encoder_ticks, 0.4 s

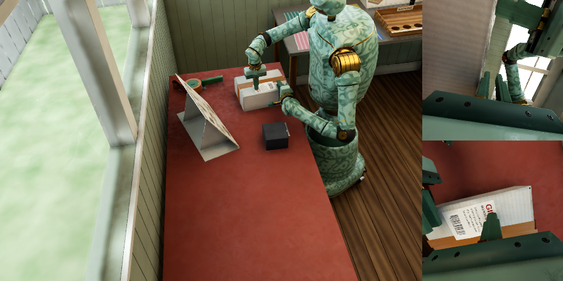R joints 71 15 -65 101 117 -133 29, 447 -18 118, -1 9 -100, 99 11 0, 0. L joints 7 32 -34 124 114 -47 30, 326 -9 129, 11 -99 1, 1 1 100, 14. Torso joints 292. Base. Camera 665 1627 1353, 3 -72 -70, -99 6 -11
2861,2216,1306,3193,3374,530,2379,0,2126,2408,1659,3455,3346,1516,2389,14,292,0,0,2048

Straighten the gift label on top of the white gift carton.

2857,2215,1307,3191,3370,531,2375,0,2101,2415,1653,3479,3326,1530,2385,14,292,0,0,2048
